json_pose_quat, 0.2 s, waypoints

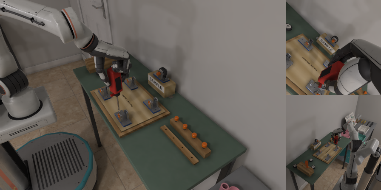R 444 -369 215, 2 -4 -100, 99 17 1, 36, tips 22 37 177, 34 94 178, 9 95 178, -15 61 80, -31 59 72. Base. Camera 202 -1008 665, 39 68 -62, 85 -52 -3
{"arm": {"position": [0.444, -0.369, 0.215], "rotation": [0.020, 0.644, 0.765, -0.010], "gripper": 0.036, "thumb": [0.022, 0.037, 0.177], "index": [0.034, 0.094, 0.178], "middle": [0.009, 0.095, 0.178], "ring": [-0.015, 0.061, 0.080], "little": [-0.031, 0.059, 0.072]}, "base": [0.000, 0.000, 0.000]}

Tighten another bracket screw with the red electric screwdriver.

{"arm": {"position": [0.444, -0.370, 0.211], "rotation": [0.021, 0.644, 0.765, -0.010], "gripper": 0.021, "thumb": [0.022, 0.067, 0.168], "index": [0.032, 0.080, 0.174], "middle": [0.008, 0.079, 0.172], "ring": [-0.015, 0.061, 0.079], "little": [-0.030, 0.059, 0.073]}}
